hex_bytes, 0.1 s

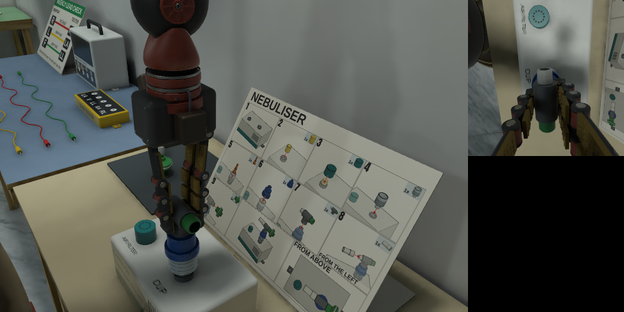R -71 342 447, -1 100 -2, 80 2 59, 27. Camera 550, 1 49 87, 100 -1 0

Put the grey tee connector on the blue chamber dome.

8017FD80C8097FA801A85
